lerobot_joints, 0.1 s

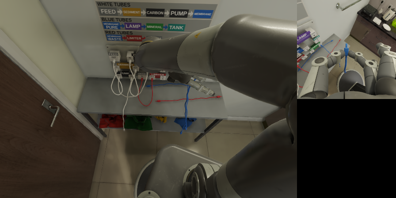R joints -16 3 35 127 149 -86 47, 454 134 1295, 53 -58 -62, -60 -77 21, 7, tips 0 -16 175, 30 95 176, 0 14 177, -30 95 176. Torso joints 917. Base. Head 22 60. Camera 1 182 1770, 47 19 -86, 37 -93 0
{"j1.pos": -15.7, "j2.pos": 3.0, "j3.pos": 35.0, "j4.pos": 127.3, "j5.pos": 148.7, "j6.pos": -86.2, "j7.pos": 47.3, "grip.pos": 5, "thumb_x.pos": 0.0, "thumb_y.pos": -16.3, "thumb_z.pos": 175.0, "index_x.pos": 30.3, "index_y.pos": 95.1, "index_z.pos": 176.0, "middle_x.pos": 0.0, "middle_y.pos": 13.9, "middle_z.pos": 177.4, "ring_x.pos": -30.3, "ring_y.pos": 95.3, "ring_z.pos": 176.2, "t1.pos": 917.4, "forward.pos": 0.0, "left.pos": 0.0, "turn_left.pos": 0.0, "pan.pos": 21.9, "tilt.pos": 59.8}

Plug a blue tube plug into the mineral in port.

{"j1.pos": -14.3, "j2.pos": 1.2, "j3.pos": 34.6, "j4.pos": 129.7, "j5.pos": 146.7, "j6.pos": -76.9, "j7.pos": 35.4, "grip.pos": 0, "thumb_x.pos": 0.0, "thumb_y.pos": 4.8, "thumb_z.pos": 165.2, "index_x.pos": 30.3, "index_y.pos": 95.2, "index_z.pos": 176.0, "middle_x.pos": 0.0, "middle_y.pos": -20.2, "middle_z.pos": 158.7, "ring_x.pos": -30.3, "ring_y.pos": 95.2, "ring_z.pos": 176.3, "t1.pos": 917.4, "forward.pos": -0.1, "left.pos": 0.0, "turn_left.pos": 0.0, "pan.pos": 21.9, "tilt.pos": 59.8}
